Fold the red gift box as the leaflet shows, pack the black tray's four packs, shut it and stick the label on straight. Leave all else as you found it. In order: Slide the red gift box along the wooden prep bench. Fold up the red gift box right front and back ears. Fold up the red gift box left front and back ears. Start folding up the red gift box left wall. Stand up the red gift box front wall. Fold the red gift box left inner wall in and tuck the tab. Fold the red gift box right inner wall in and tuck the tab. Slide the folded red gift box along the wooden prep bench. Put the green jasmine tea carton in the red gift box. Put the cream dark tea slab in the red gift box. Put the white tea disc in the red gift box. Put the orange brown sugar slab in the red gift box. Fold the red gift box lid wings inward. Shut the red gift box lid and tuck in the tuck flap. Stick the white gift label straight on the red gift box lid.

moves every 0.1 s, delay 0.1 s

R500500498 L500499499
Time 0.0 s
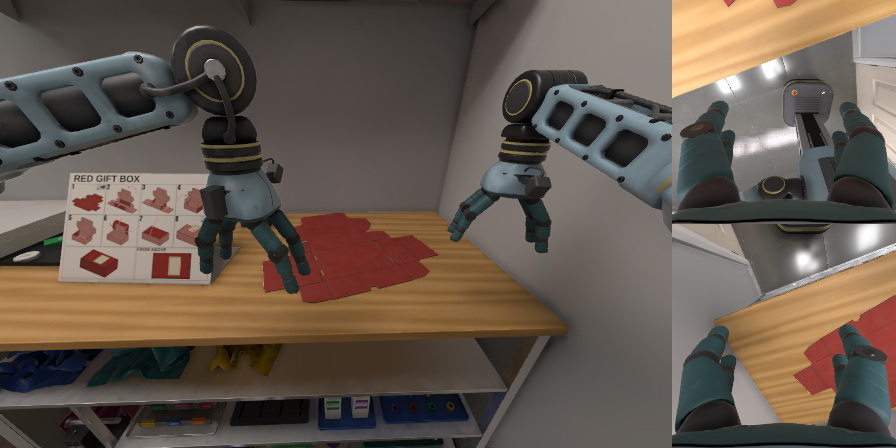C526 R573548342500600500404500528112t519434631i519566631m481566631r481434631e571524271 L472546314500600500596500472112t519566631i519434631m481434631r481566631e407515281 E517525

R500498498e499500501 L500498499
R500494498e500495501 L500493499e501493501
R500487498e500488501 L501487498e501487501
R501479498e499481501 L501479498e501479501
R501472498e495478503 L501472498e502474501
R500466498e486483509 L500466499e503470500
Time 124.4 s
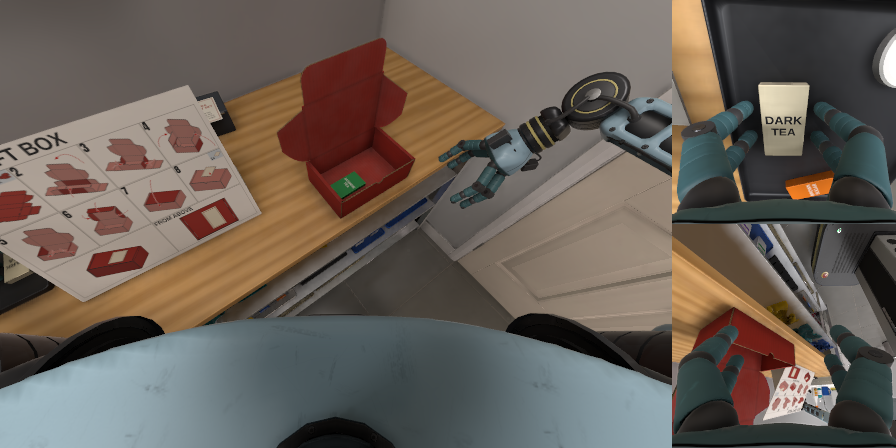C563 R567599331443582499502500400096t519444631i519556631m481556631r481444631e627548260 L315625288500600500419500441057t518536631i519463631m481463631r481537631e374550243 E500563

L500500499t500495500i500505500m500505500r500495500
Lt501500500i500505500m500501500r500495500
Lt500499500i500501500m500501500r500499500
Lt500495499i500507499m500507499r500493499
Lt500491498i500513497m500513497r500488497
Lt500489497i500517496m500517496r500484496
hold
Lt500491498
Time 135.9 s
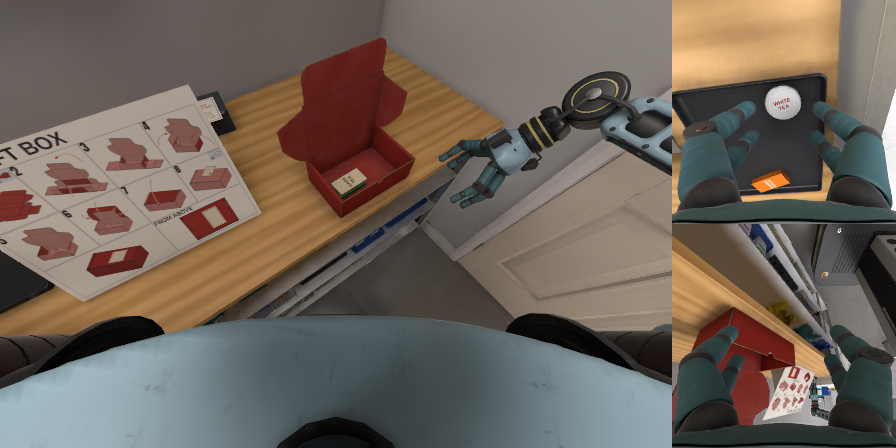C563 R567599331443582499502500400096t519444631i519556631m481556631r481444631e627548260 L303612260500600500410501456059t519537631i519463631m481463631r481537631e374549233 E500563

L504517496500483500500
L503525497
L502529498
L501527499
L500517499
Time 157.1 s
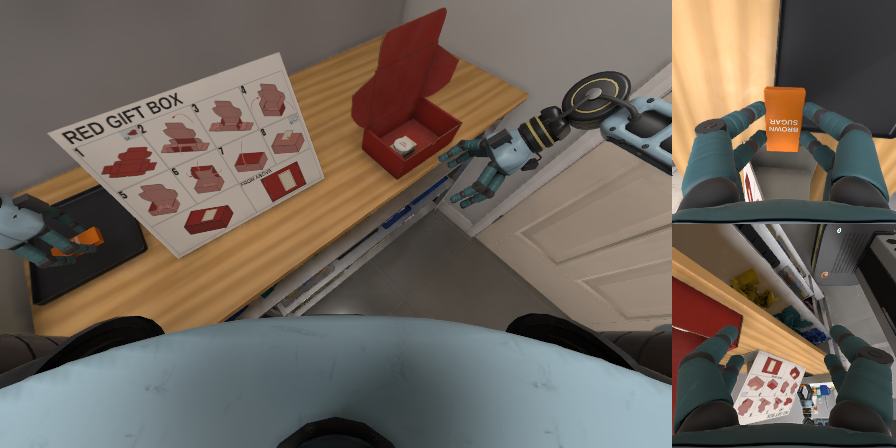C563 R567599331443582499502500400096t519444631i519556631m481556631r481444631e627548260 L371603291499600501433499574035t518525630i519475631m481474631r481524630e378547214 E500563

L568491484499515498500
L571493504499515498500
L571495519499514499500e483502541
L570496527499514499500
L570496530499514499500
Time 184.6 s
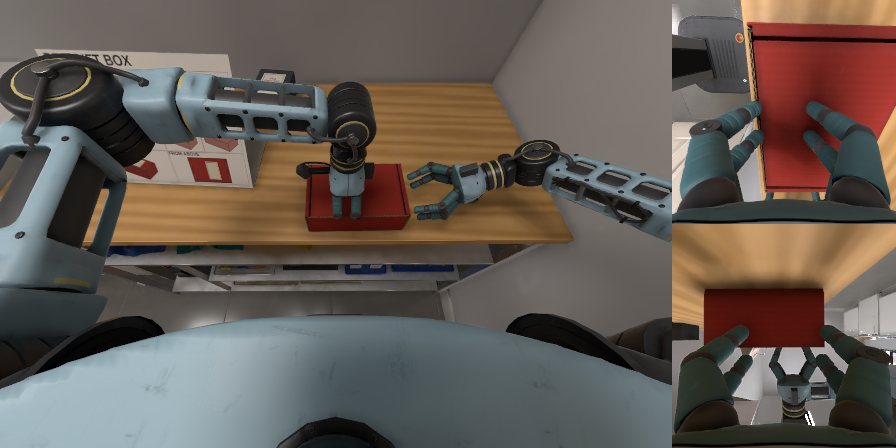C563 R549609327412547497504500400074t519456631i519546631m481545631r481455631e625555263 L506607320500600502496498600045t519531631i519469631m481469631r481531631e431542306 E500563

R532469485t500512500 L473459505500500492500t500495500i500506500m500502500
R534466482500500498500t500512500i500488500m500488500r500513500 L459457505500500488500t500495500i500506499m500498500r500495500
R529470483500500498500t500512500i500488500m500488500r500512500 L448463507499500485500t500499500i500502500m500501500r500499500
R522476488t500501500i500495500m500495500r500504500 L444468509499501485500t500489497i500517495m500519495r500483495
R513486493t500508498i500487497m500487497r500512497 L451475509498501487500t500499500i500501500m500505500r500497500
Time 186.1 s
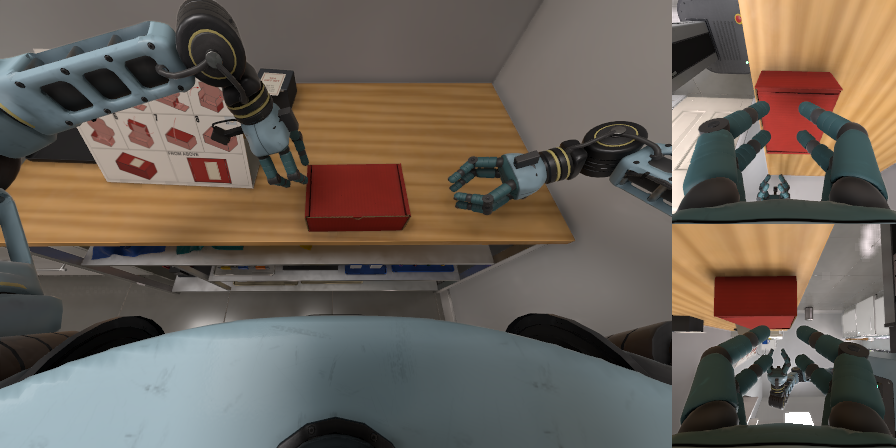C563 R565595319413550497503500400027t519478631i519522631m481522631r481478630e629549248 L480586324527596500496501600030t519523631i519477631m481477631r481523631e398541290 E500563

hold
R499499498
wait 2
R499499500
R496499506503501500500
R490498516508503501500
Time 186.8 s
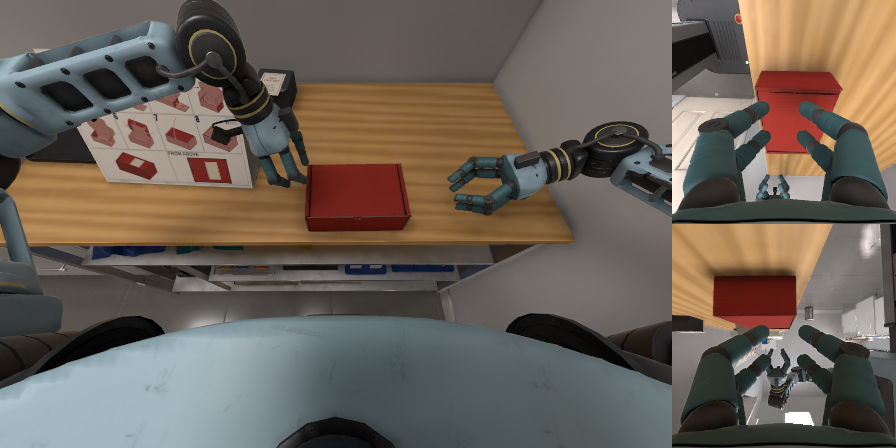C563 R565595319413550497503500400029t519477631i519523631m481523631r481477631e629549248 L480586324526596500496501600030t519523631i519477631m481477631r481523631e398541290 E500563

R483496530514505503500
R477493544521508504500 L499500499
R471489558527512504500
R468485569531516504500
R467482577535520503500e491506533
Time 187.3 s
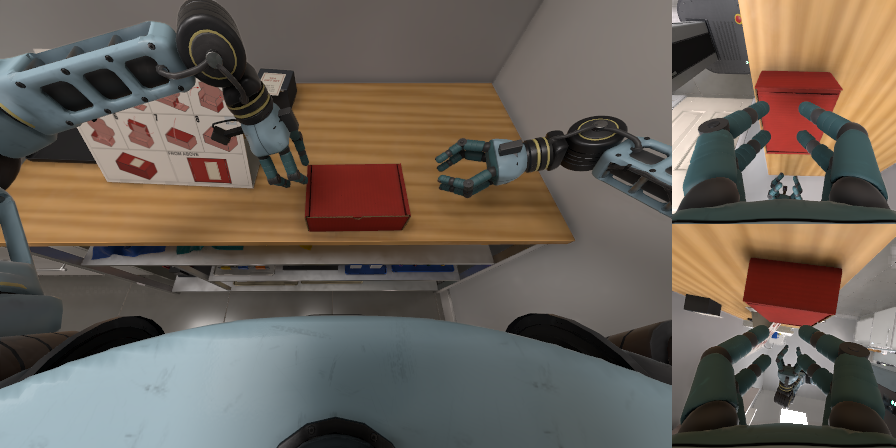C563 R557593333412545514495521402029t519477631i519523631m481523631r481477631e628551254 L480586324526596500496501600030t519523631i519477631m481477631r481523631e398541290 E500563

R469480582536524501500e488508536
R473479584536529497500e485510538
R479480582534533493500e482512539
R485483575531536489500e479513539
R491488566526537486500
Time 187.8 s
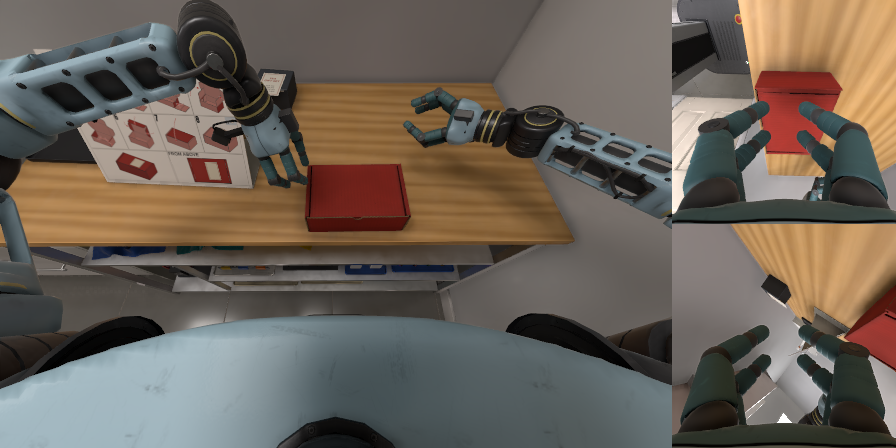C563 R546586365421528555470560426029t519477631i519523631m481523631r481477631e622554269 L480586324526596500496501600030t519523631i519477631m481477631r481523631e398541290 E500563

R498497554518539482500e473515538
R502504541511538479500e471515536
R505509527505536477500e470515533
R506514514500533476500e470513530
R506517504495529476500e471512526
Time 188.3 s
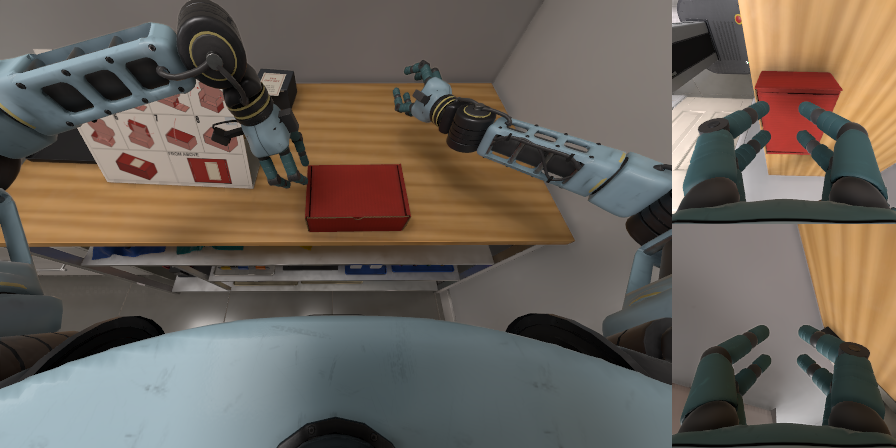C563 R545584392470519594462587470029t519477631i519523631m481523631r481477631e612560284 L480586324526596500496501600030t519523631i519477631m481477631r481523631e398541289 E500563

R505517496492525478500e473512522
R504516492491521481500
R503514490491516484500
R502509491493511489500
R501505493495507493500
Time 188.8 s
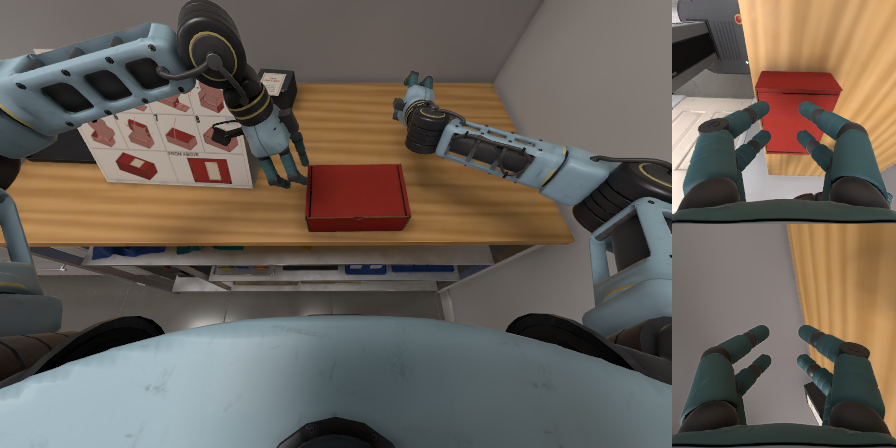C563 R548591392510530595479594473029t519477631i519523631m481523631r481477631e602564292 L480586324526596500496501600030t519523631i519477631m481477631r481523631e398541289 E500563

hold
hold
hold
hold
B501501503
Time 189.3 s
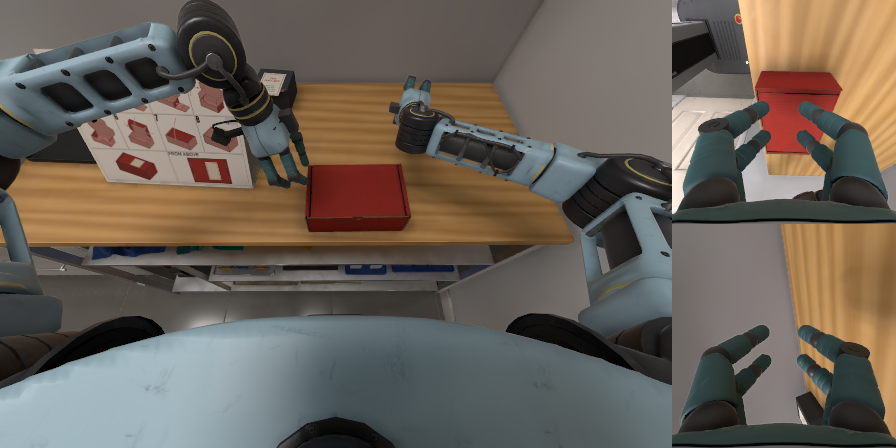C563 R548592390518533593483594470029t519477631i519523631m481523631r481477631e600564294 L480586324527596500496501600030t519523631i519477631m481477631r481523631e398541289 E500563

B503502512
B506505527
B508508543
B511511556
B513513565
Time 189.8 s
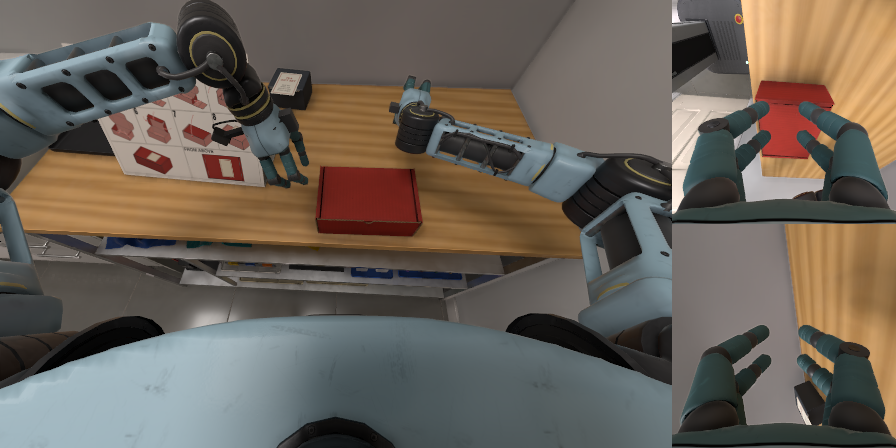C563 R548593390517533593483594470029t519477631i519523631m481523631r481477631e599564294 L480586324526597500496501600030t519523631i519477631m481477631r481523631e397541290 E500563

B513514569
B513514568
B513512564
B511511557
B508509545
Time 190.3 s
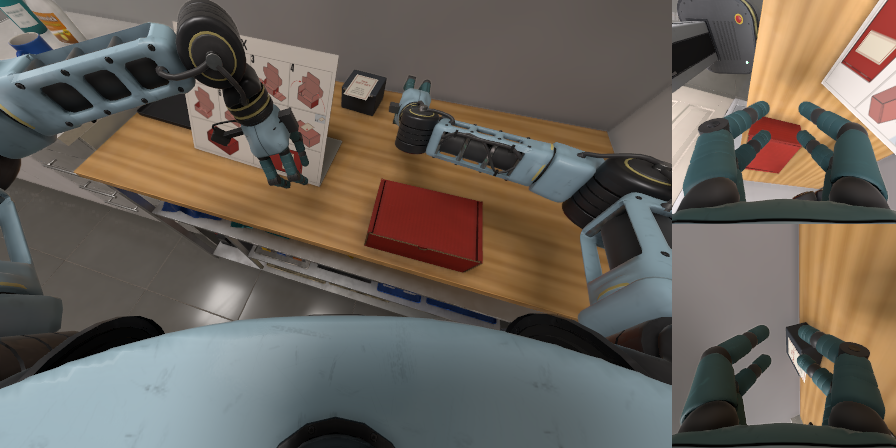C563 R548592390518533593484594470029t519477631i519523631m481523631r481477631e600564294 L481586324527596500496501600030t519523631i519477631m481477631r481523631e398541289 E500563

B506506530
B503502514
hold
hold
hold
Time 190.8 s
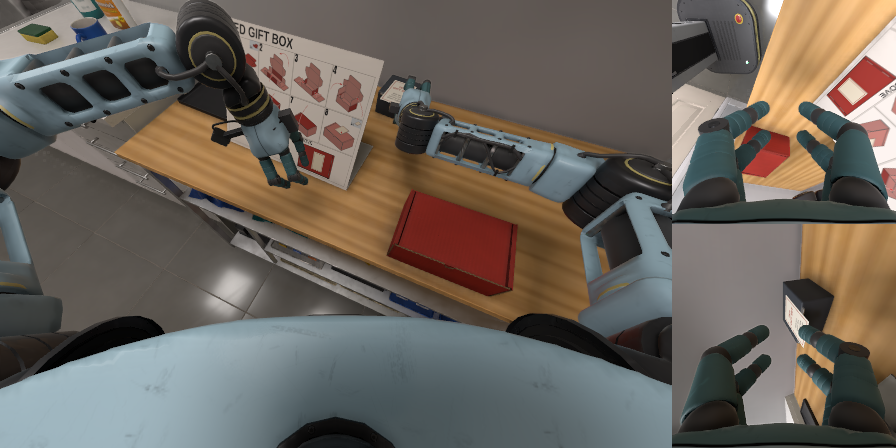C563 R548592390518533593484594470029t519477631i519523631m481523631r481477631e600564294 L481586324527596500496501600030t519523631i519477631m481477631r481523631e398541289 E500563

hold
hold
R495509505503501498500
R491518511507501496500
R487526516509501495500
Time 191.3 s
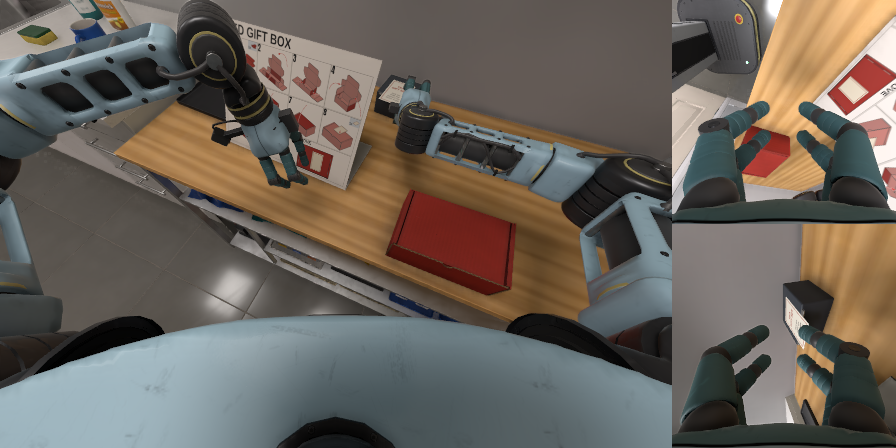C563 R548593391518532593484594470029t519477631i519523631m481523631r481477631e599564294 L480586324527596500496501600030t519523631i519477631m481477631r481523631e398541289 E500563

R485528519510501494500
R486529520511501494500
R488528521511501494500
R492526523511501494500
R496523525511500494500
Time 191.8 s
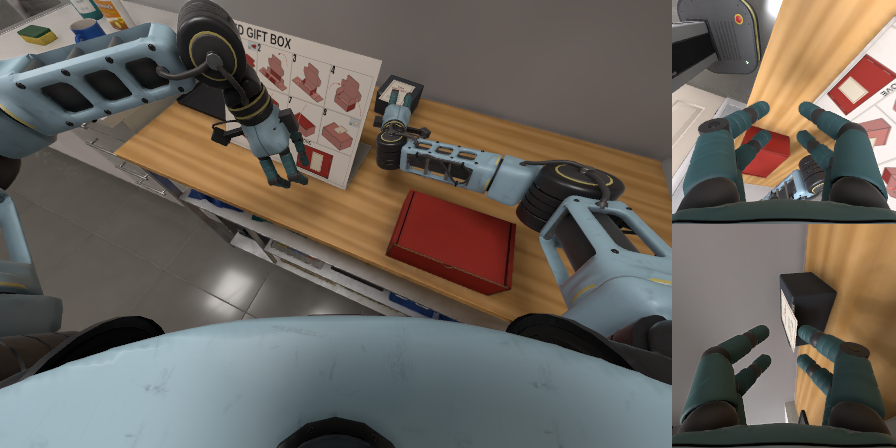C563 R543604399522518596491598484029t519477631i519523631m481523631r481477631e587572298 L480586324526596500496501600030t519523631i519477631m481477631r481523631e398541289 E500563

R501514524508500495500
R504506522
R506500520
R506498518
R505498512
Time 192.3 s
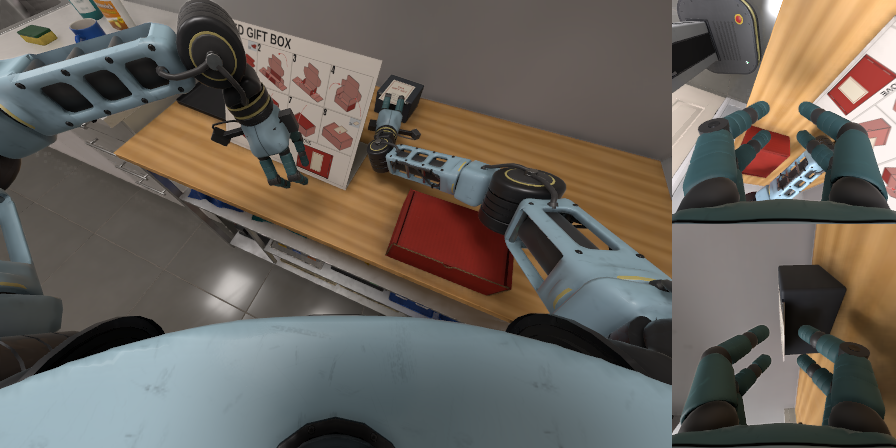C563 R543610409523507597497600494029t519477631i519523631m481523631r481477631e574576300 L480586324527596500496501600030t519523631i519477631m481477631r481523631e398541289 E500563

hold
hold
hold
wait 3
R502499498
hold
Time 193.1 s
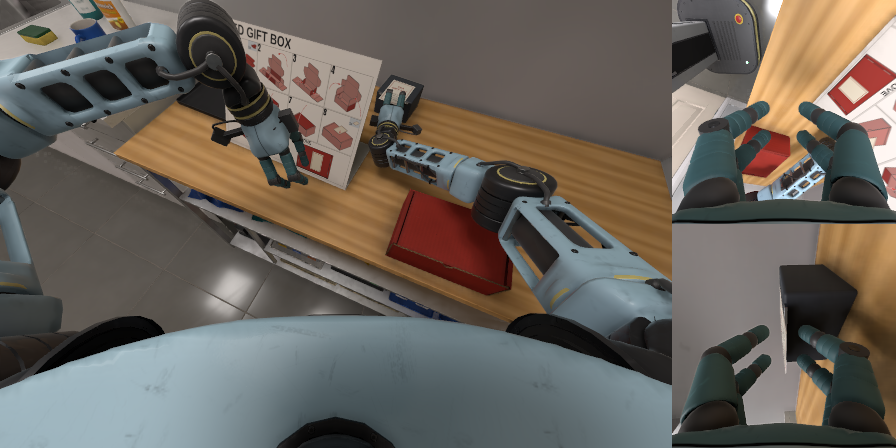C563 R544610413523507597497600494029t519477631i519523631m481523631r481477631e572576301 L480586324527596500496501600030t519523631i519477631m481477631r481523631e398541289 E500563

hold
hold
hold
R501499500t500505500i500495500m500496500r500505500
R501500501
Rt500505500i500494500m500496500r500505500
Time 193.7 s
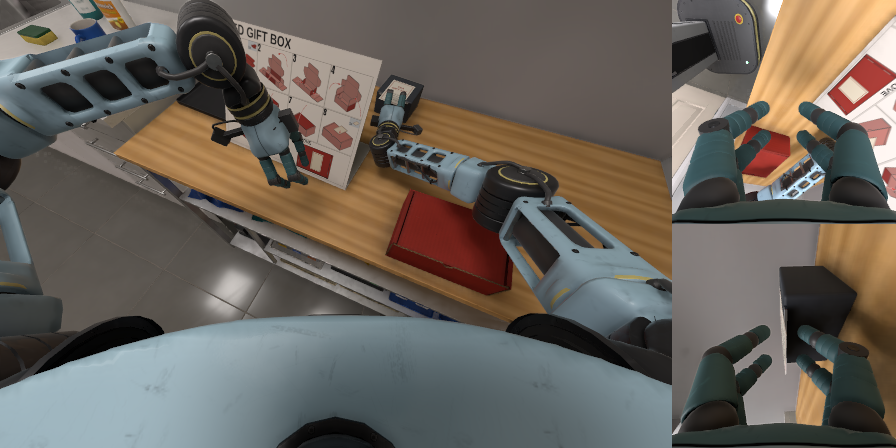C563 R544610413523507597497600494025t519480631i519521631m481521631r481479631e572576301 L480586324527596500496501600030t519523631i519477631m481477631r481523631e398541289 E500563

Rt500505500i500494500m500496500r500505500
Rt500505500i500494500m500496500r500505500
Rt500505500i500494500m500496500r500505500
Rt500505500i500494500m500496500r500505500
R500498498t500505500i500494500m500496500r500505500
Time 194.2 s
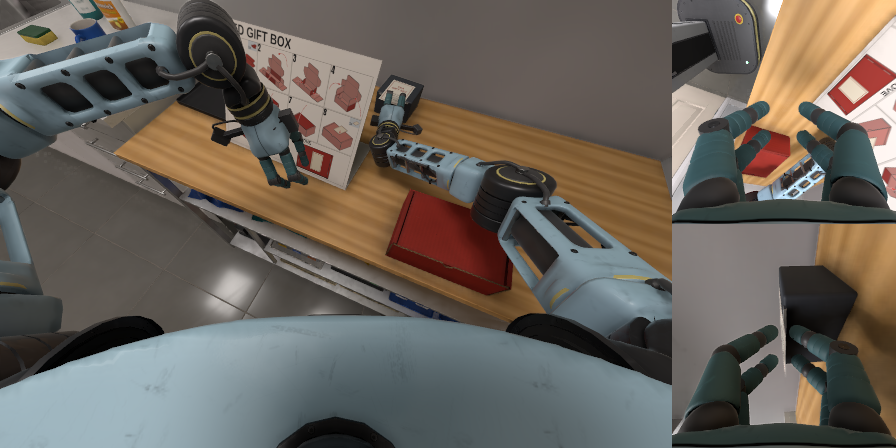C563 R544610413523507597497600494009t519487631i519513631m481516631r481486631e572576301 L480586324527596500496501600030t519523631i519477631m481477631r481523631e398541289 E500563

R500495497498500502500t500506500i500494500m500496500r500505500
R499489495495500503500t500506500i500494500m500496500r500505500
R499478491493500504500m500496500r500505500
R499468487493500504500t500501499m500496500r500505500
R500458483495500503500t500502499i500493497m500499500r500501499e529479499
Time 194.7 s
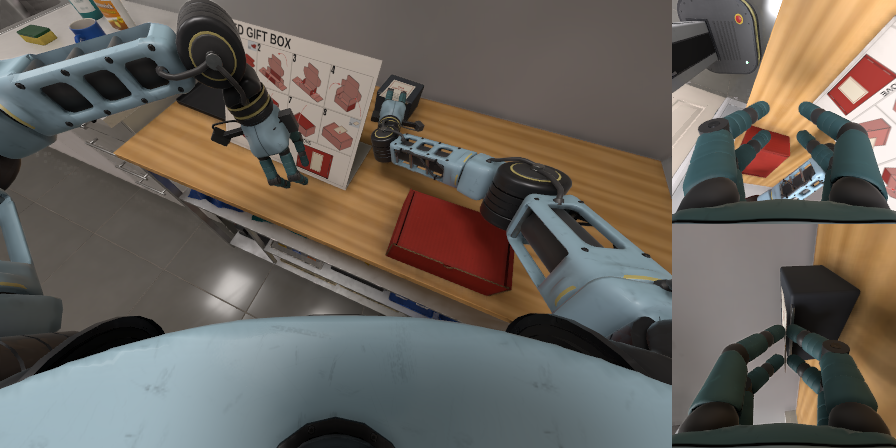C563 R544607411523513596494599488000t519495632i519511634m481510631r481493631e575574301 L480586324527596500496501600030t519523631i519477631m481477631r481523631e398541289 E500563

R505455480t500505498i500489495m500496498r500505497e530478498
R515458477t500509496i500486493m500491495r500509495
R523466475t500510496i500485493m500489495r500511495
R521478480
R513488488i500485493m500491496r500509496
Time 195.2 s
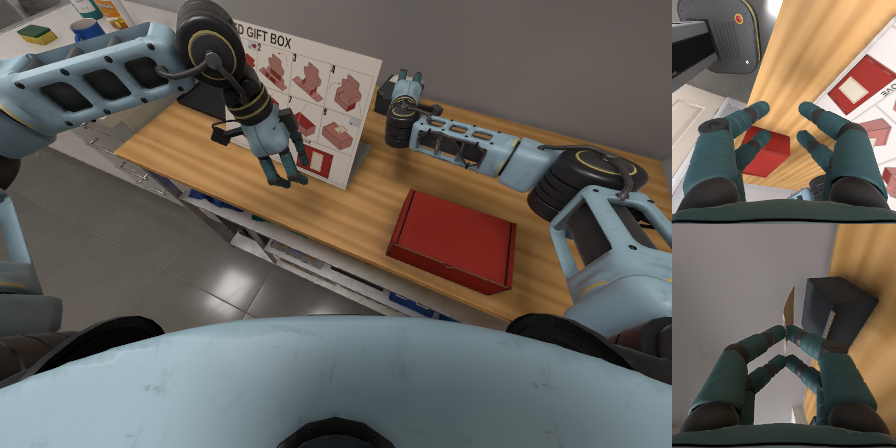C563 R548590403522517596492598485000t519495631i519507632m481508630r481496630e590566299 L480586324527596500496501600030t519523631i519477631m481477631r481523631e398541289 E500563

hold
hold
hold
hold
B498499496
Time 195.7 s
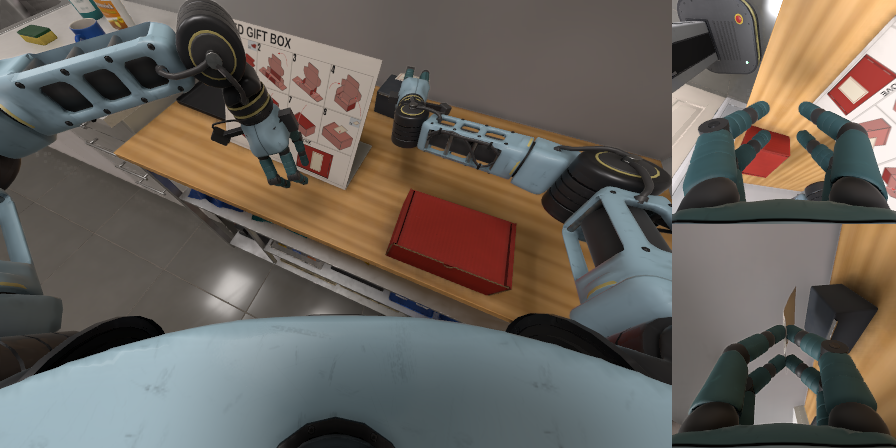C563 R551588401522517596492598485000t519496631i519507632m481508630r481496630e594565297 L480586324527596500496501600030t519523631i519477631m481477631r481523631e398541289 E500563

B491498485
B481496470
B472493456
B465492444
B459491435
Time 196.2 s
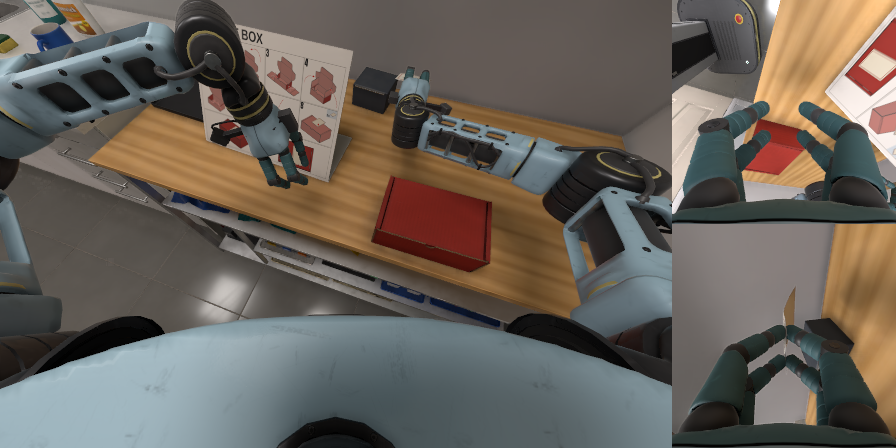C563 R551588401523517596492599485000t519496631i519507632m481508630r481496630e592565300 L481586323527596500496501600030t519523631i519477631m481477631r481523631e396540288 E500563

B456491431
B457491431
B459492434
B463492441
R498500500 B470493452
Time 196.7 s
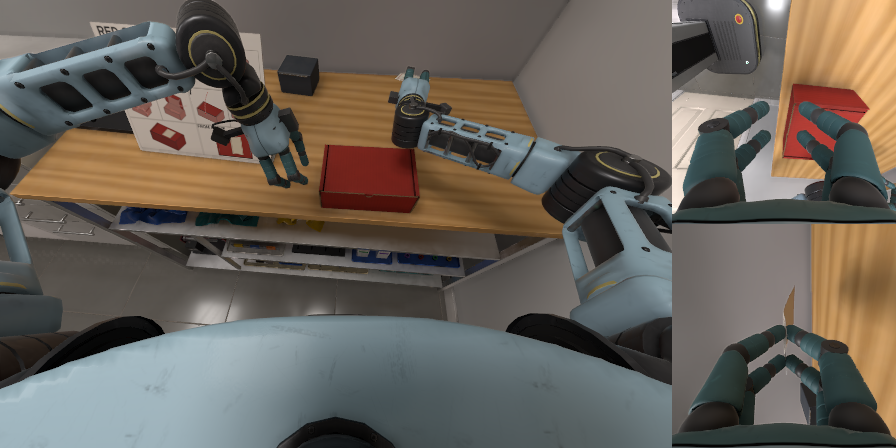C563 R550588401522517596492598485000t519496631i519507632m481508630r481496630e591565302 L480586324526596500496501600030t519523631i519477631m481477631r481523631e395541289 E500563

B479495465
B488497480
R497501501500500500500
R498500501
hold
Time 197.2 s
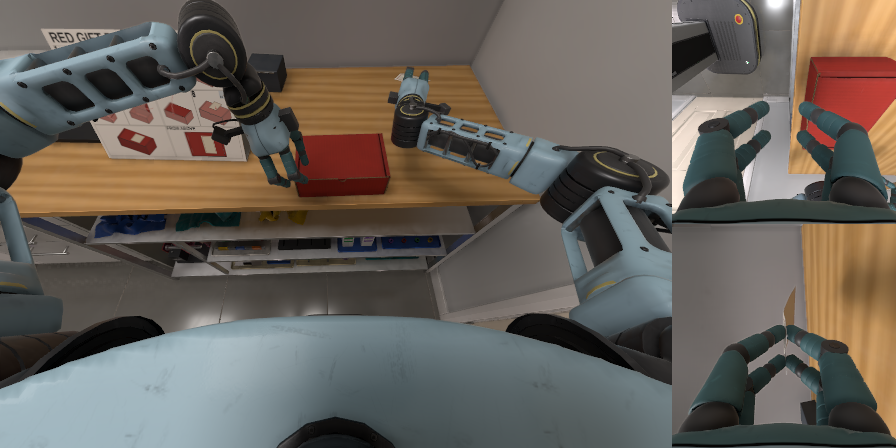C563 R550589402522517596491598485000t519496631i519507632m481508630r481496630e593565298 L480586325526596500496501600030t519523631i519477631m481477631r481523631e398541290 E500563

hold
hold
Rt500509495i500486493
hold
hold
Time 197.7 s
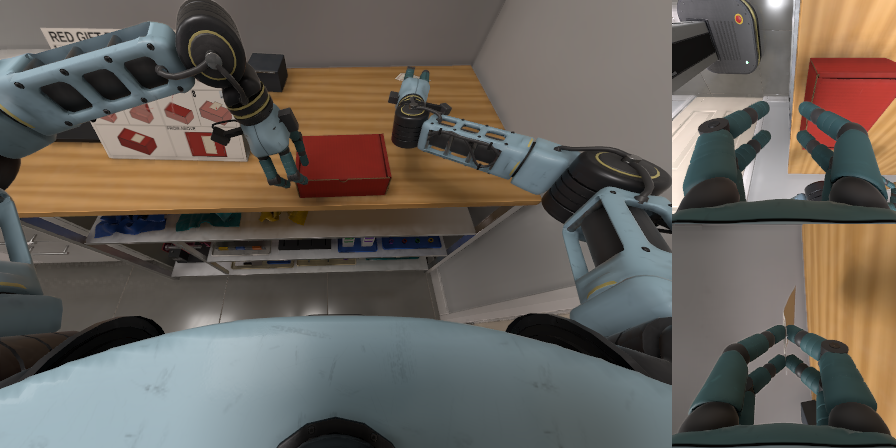C563 R550588401522516596491599485000t519496631i519507632m481508630r481496630e594565298 L480586324527596500496501600030t519523631i519477631m481477631r481523631e398541290 E500563

hold
hold
hold
R487501479500494500500 L509499513504513504500
R473503460500488500500 L518499528508526508500
R464505445500484500500 L525499539510536511500
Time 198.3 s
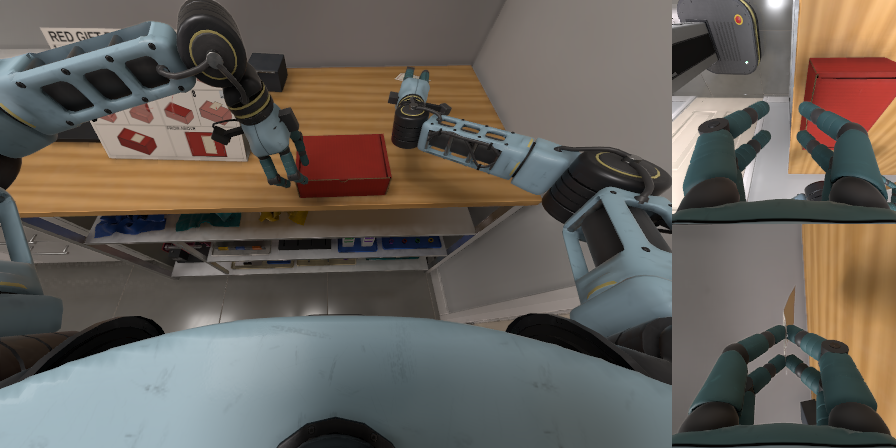C563 R550588400521517596492599485000t519496630i519507632m481508630r481496630e595565297 L481586325526597500499500600030t519523631i519477631m481477631r481523631e399541290 E500563

R462505440500482500500 L528499543511539512500
R460505438500482500500 L528499544512540512500
R459505437500482500500 L528499543513540511500
R458505438500482500500e511504489 L527499543513540511500
R458505438500481501500e508503491 L527499543513540511500
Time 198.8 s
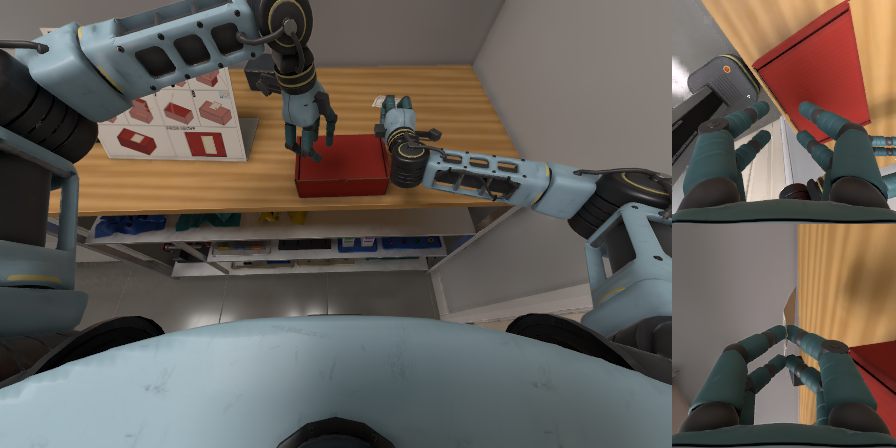C563 R533591376497517599496598483000t519496630i519507632m481508630r481496630e603567290 L491586343511599504552491585030t519523631i519477631m481477631r481523631e419538302 E500563

R458505438500481501500 L527499544513540512500
R459505440500481501500 L527499544513541512500
R465504448500484500500 L527499543513541512500
R472503459500487500500 L526499542513540511500
R482502474 L521499536511534509500
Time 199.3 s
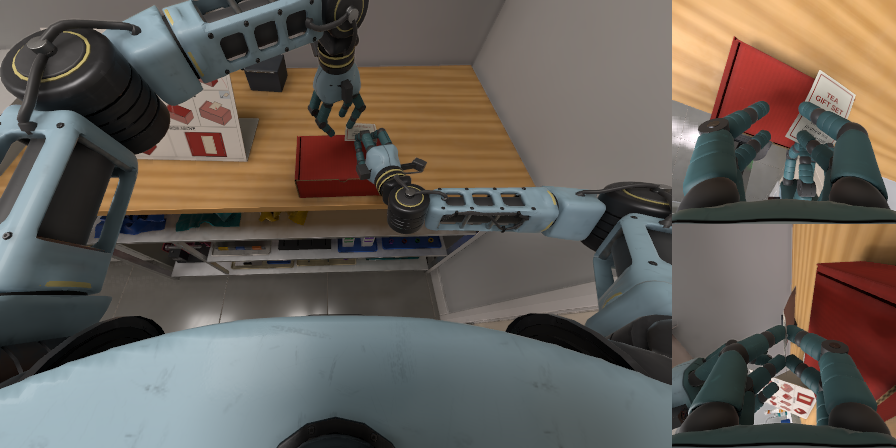C563 R518593354474517595499598482000t519496630i519507632m481508630r481496630e605569287 L501586360501599516588492546030t519523631i519477631m481477631r481523631e441537305 E500563

L516499528510527507500
L509499517507517505500
hold
L501499502
hold
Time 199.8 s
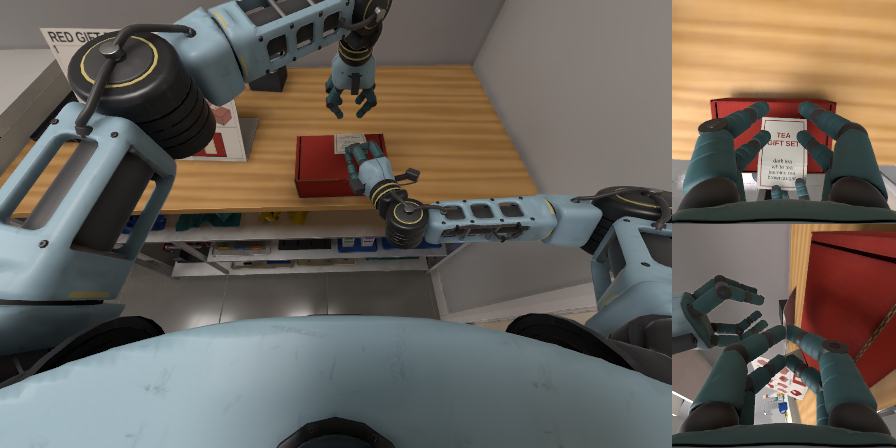C563 R512594345466517593501598482000t519496630i519507632m481508630r481496630e605570287 L508586373498596528600500506030t519523631i519477631m481477631r481523631e453537305 E500563

hold
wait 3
R498500499
hold
hold
hold
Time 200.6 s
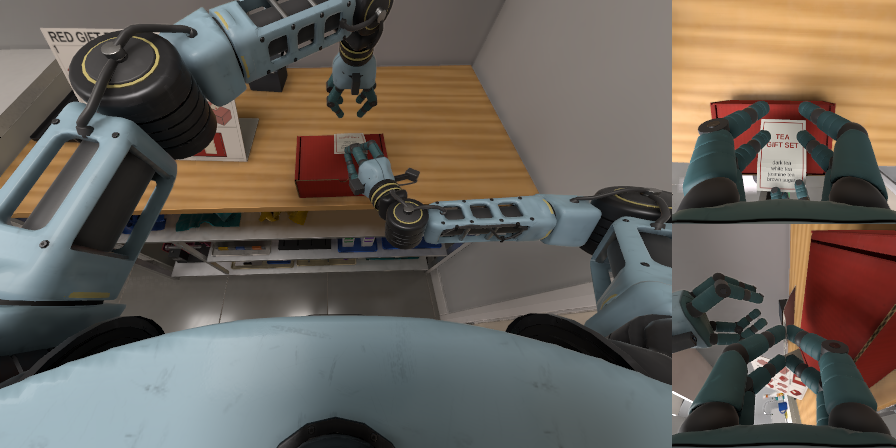C563 R512594345466517593501598482000t519496630i519507632m481508630r481496630e605570287 L508585373498596529600500505030t519523631i519477631m481477631r481523631e453537305 E500563

R500506502497498500500 L499510500
R502512504492497500500 L499521501
R502516505488497499500 L499531501
R501515503485498499500 L499535500
R500512502484499499500 L499534499
R499508501484500499500 L499531498
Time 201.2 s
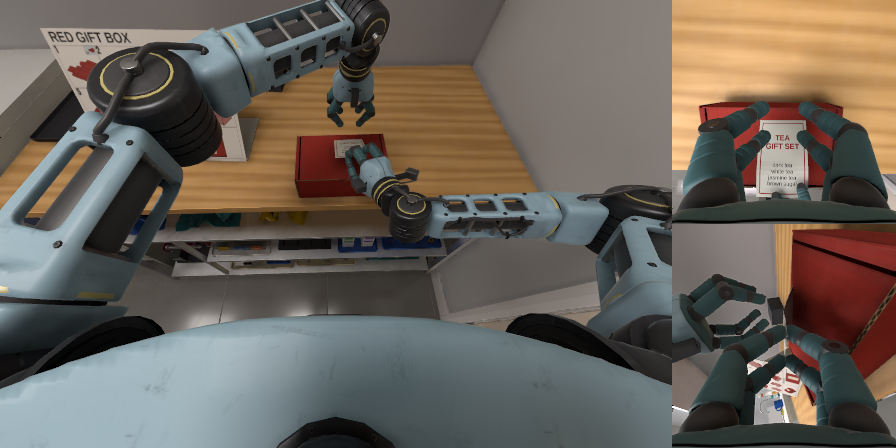C563 R512599347464527589502596471000t519496630i519507632m481508630r481496630e606569286 L508594374498596529600500505030t519523631i519477631m481477631r481523631e453541305 E500563

R499504500488500499500 L499527498
R499501500493500499500 L499523498
L499515498
hold
R499499499499500500500
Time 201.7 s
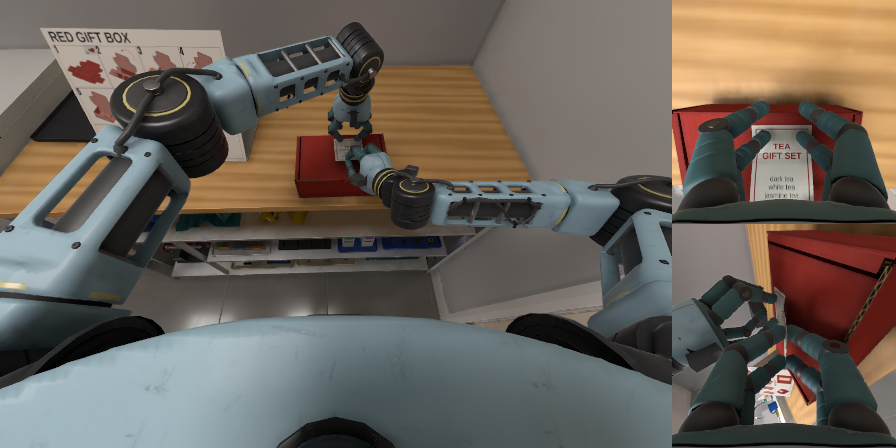C563 R512601347464541584503590457000t519496630i519508632m481508630r481496630e606566288 L509605374498596529600500505030t519523631i519477631m481477631r481522631e453546305 E500563

Lr500501501
hold
Lm500500501
Rt500505498i500493497m500495498r500504498 Lr500502501
Rt499500500i500500501m500501500r500499500
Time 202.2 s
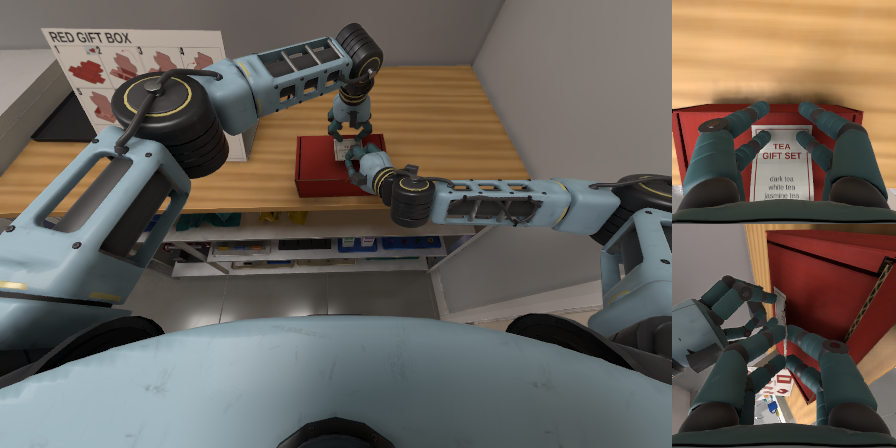C563 R512601348464542583503590456000t519496630i519508632m481508630r481496630e606566288 L509605374498596529600500505030t519523631i519477631m481477630r481522630e453546306 E500563

Rt500498500i500502500m500502500r500498500 L499505499
Rt500496500i500504500m500504500r500496500 Lr500502502
Rt500488500i500512499m500511500r500489500
Rt500484501i500517498m500514501r500485501 Lm500499502
Ri500516497m500509501
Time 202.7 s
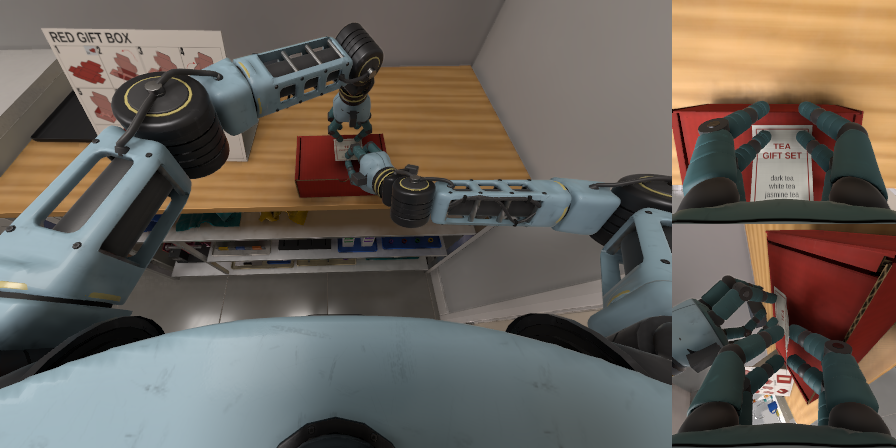C563 R512601348464542583503590456002t519493631i519511633m481511630r481493630e606566288 L509605374498596529600500505030t519523631i519477631m481477631r481522631e454546306 E500563

Ri500511497
R500501498
R500502497500500500500 Lm500498501r500502501
Rr500499500
Ri500505500 Lm500497501
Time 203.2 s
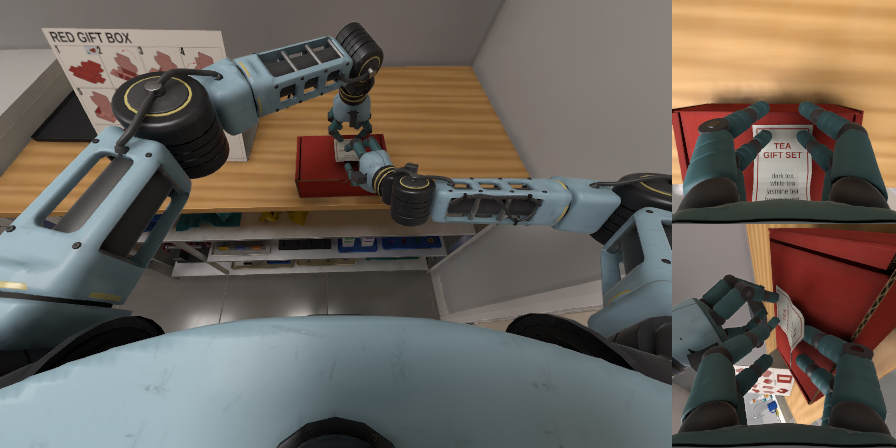C563 R512601348464542583504590456029t519478632i519523630m481522631r481479631e606565288 L509605374498596529600500505030t519523631i519477631m481478631r481523631e454546306 E500563

R501501497
R501500496i500505501
R501500494
R501499491i500504501 Lr500503501
R501499487 Lm500496501
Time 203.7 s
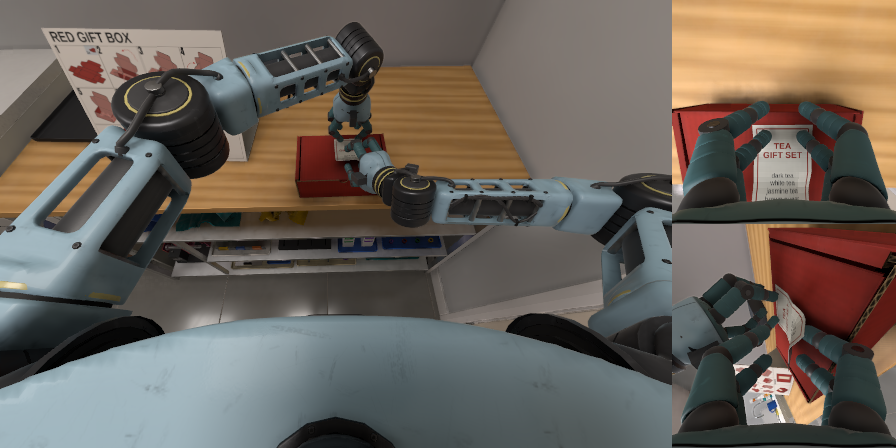C563 R512601347463542583504590456030t519478632i519524630m481522631r481478631e606565288 L509605374498596529600500505030t519523631i519477631m481478631r481523631e454546306 E500563

R502498481i500501500
R502498475501500500500e504501495 Lm500496500
R501500467504500500500i500497500e504504494
R501508461508500500500i500496500
R501520458511501501500i500496500 Lm500497501r500504501
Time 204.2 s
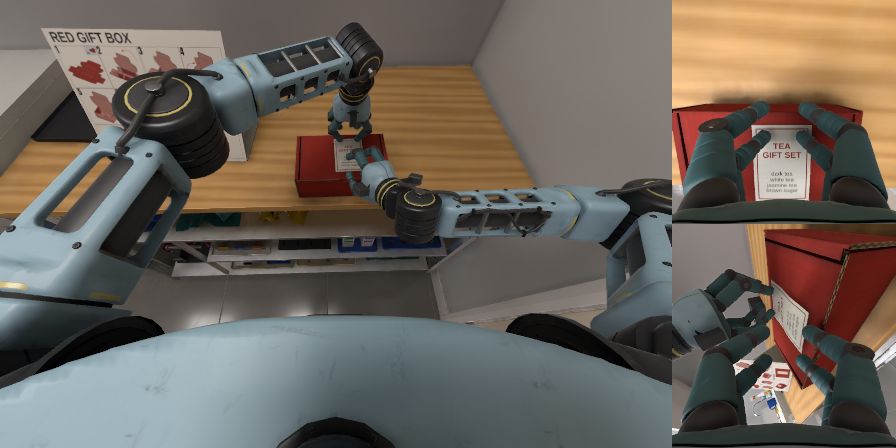C563 R513600339463541584504591458032t519478632i519526631m481522631r481478631e608566286 L509605374499596529600500505030t519523631i519477631m481477631r481522631e454546306 E500563

R500523465511500501500
R499516478 Lr500505501
hold
R499502497501500500500
hold
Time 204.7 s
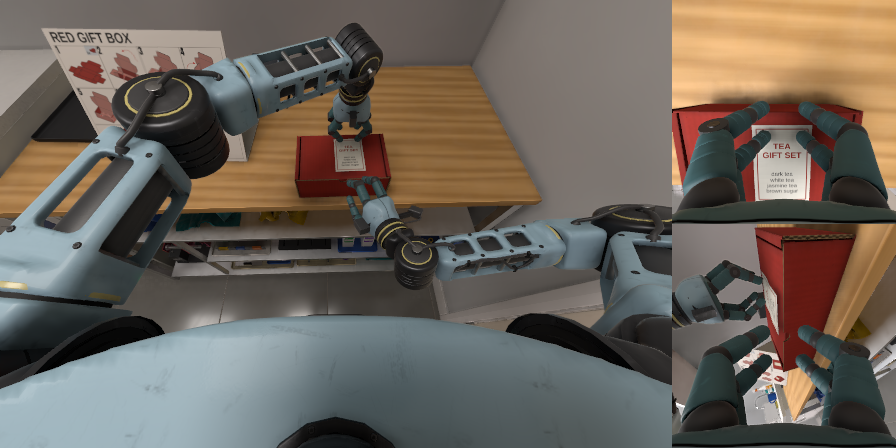C563 R513606327463530588502595469028t519478632i519522631m481522631r481478631e608574283 L509605374499596529600500505030t519523631i519477631m481477631r481522631e454547306 E500563

hold
R507500495t500495499i500505500m500506500r500494500 L499498499r500505502
R513500490t500486499i500514500m500514500r500486500 L500492498m500496502
R512500490t500487500 L500494490
R507499493 L501498481m500500501r500501500
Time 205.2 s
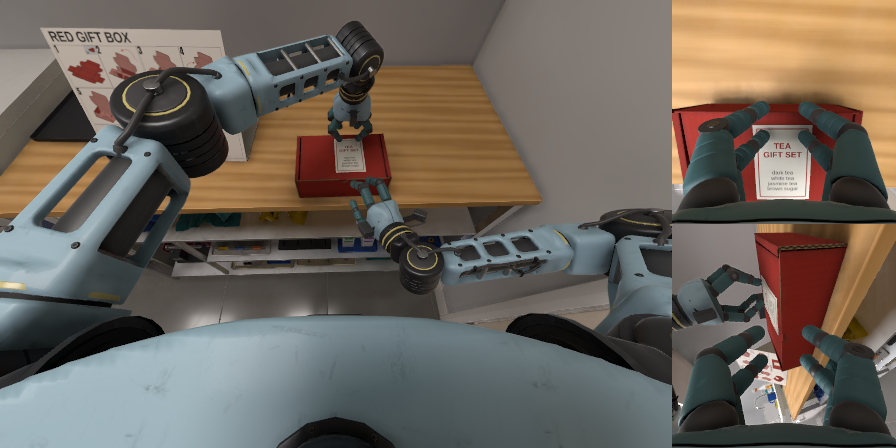C563 R515606325463530588503595469038t519473631i519527631m481527631r481473631e610573280 L509604374498596529600500505030t519523631i519477631m481475631r481525632e454546306 E500563

L499506481m500502499r500497499
Rm500502500 L498510487m500503499
L499509494
L499506497r500498500
L500499497m500501500r500498500
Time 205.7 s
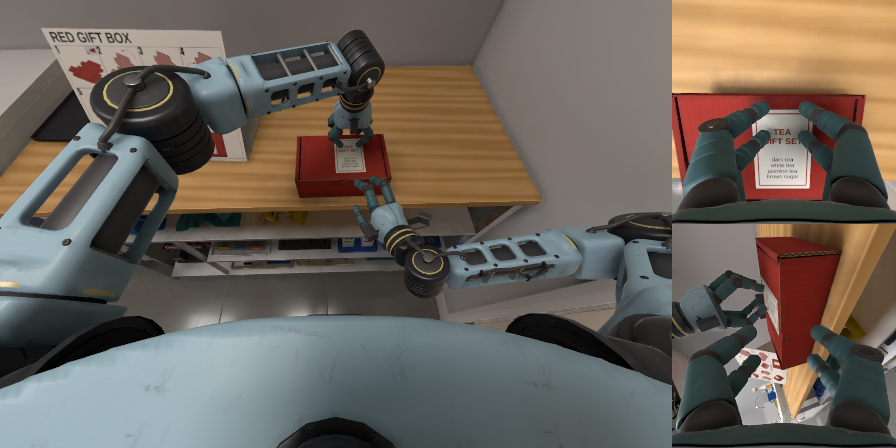C563 R517606324463530588502595469055t519464631i519536631m481535631r481464631e612573279 L509605369498595530600500505030t519523631i519477631m481476631r481524631e449545307 E500563

L500493494
L500494486
L500498479
L499505480
L499510488
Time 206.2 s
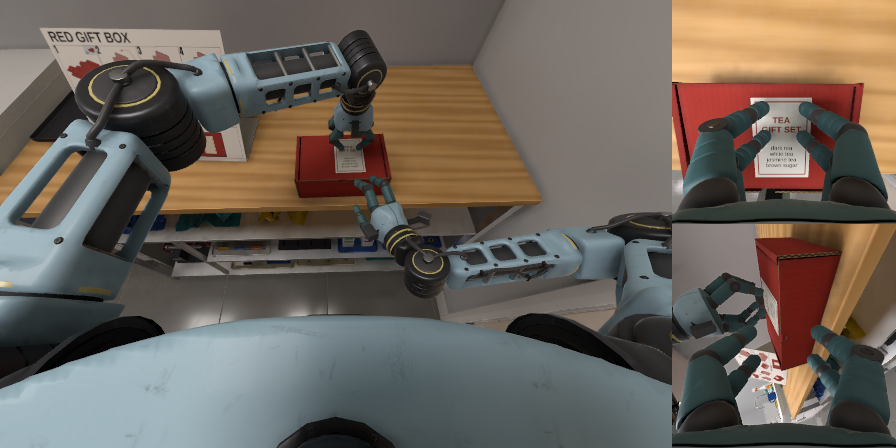C563 R517606324463530588502595469055t519464631i519536631m481535631r481464631e611573278 L509604364498596530600500505030t519523631i519477631m481477631r481523631e447544306 E500563

L499509495
L499505497r500501500
L499499496
L499493493m500499500
L500494486
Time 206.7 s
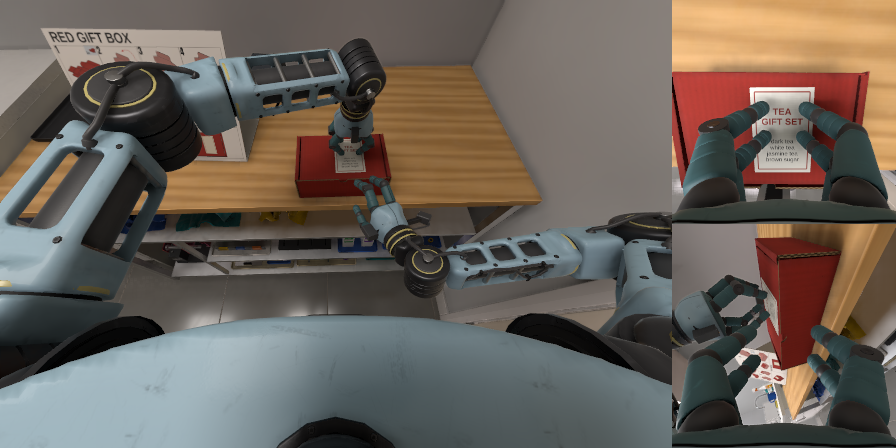C563 R517607324463530588502595469055t519464631i519536631m481535631r481464631e612573278 L509605362498596529600500505030t519523631i519477631m481478631r481523631e445544307 E500563

L500498480
L500506481
L499510488
L499509495
L499505497
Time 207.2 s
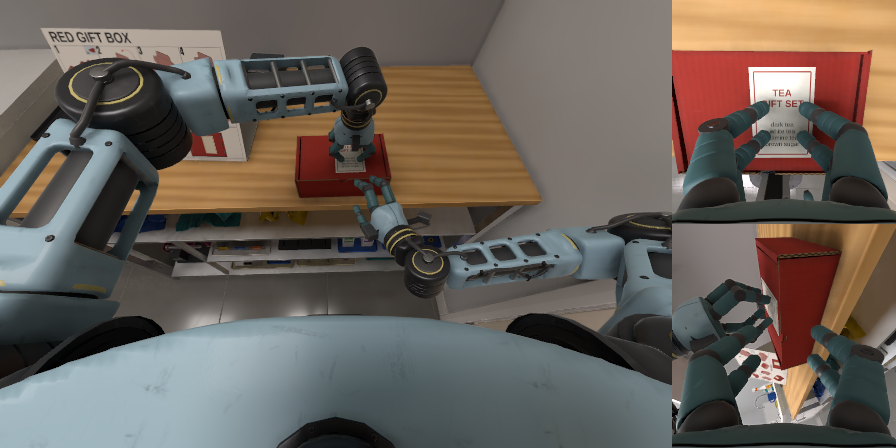C563 R517606324463530588502595469055t519464631i519536631m481535631r481464631e612573278 L510605357498595530600500505030t519523631i519477631m481477631r481523631e442544307 E500563

L499499496m500500501
L500493493r500500501
L500494486
L500498479
L500505481
